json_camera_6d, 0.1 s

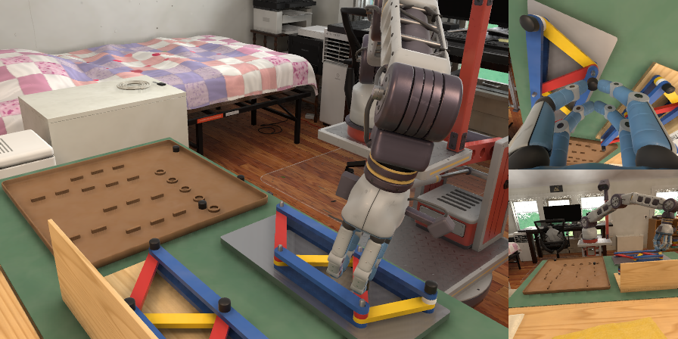R 131 138 689, -19 84 50, -50 36 -79, 12, tips 18 -14 146, 18 14 146, -18 7 146, -18 -5 146. Base. Camera 508, 1 -91 -42
{"arm": {"position": [0.131, 0.138, 0.689], "rotation": [0.847, 0.399, -0.352, -0.497, 0.359, -0.790], "gripper": 0.012, "thumb": [0.018, -0.014, 0.146], "index": [0.018, 0.014, 0.146], "middle": [-0.018, 0.007, 0.146], "ring": [-0.018, -0.005, 0.146]}, "base": [0.000, 0.000, 0.000]}

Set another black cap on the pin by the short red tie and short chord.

{"arm": {"position": [0.132, 0.148, 0.691], "rotation": [0.847, 0.397, -0.353, -0.496, 0.356, -0.792], "gripper": 0.000, "thumb": [0.018, -0.007, 0.143], "index": [0.018, 0.003, 0.142], "middle": [-0.018, -0.003, 0.142], "ring": [-0.018, 0.005, 0.141]}, "base": [0.000, 0.000, 0.000]}
